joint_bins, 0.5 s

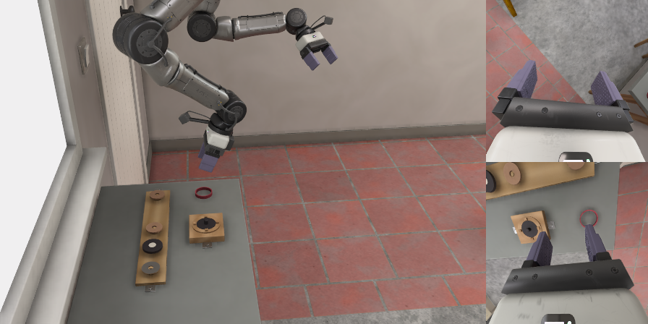R joints -61 27 -13 114 11 -73 24, -106 -295 145, -41 -5 -91, -2 100 -4, 57. L joints -26 2 -1 121 42 -65 127, 314 132 265, 47 -60 -64, -75 -65 6, 94. Torso joints 629. Base. Camera -108 -1610 911, 7 86 -51, 100 -9 -1

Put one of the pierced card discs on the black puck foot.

123 129 92 96 74 153 106 155 128 128 128 128 128 128 128 255 128 128 128 128
